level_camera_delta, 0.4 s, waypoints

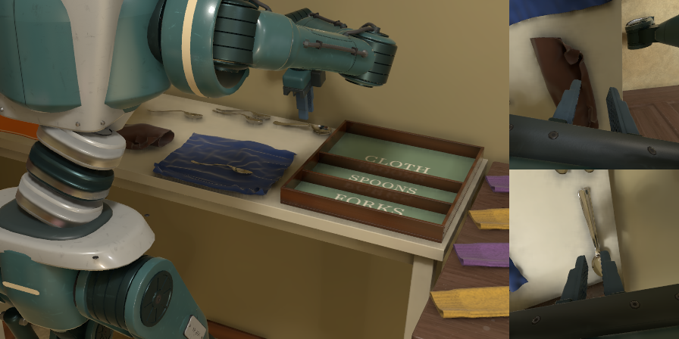R 118 662 1542, 12 97 22, 42 -25 87, 19. L -273 606 1441, 0 100 -1, -72 -1 -70, 36. Base. Camera 719, 0 46 89, 100 -1 0

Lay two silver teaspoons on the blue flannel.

R504538515500498500500 L500500500 B500500500
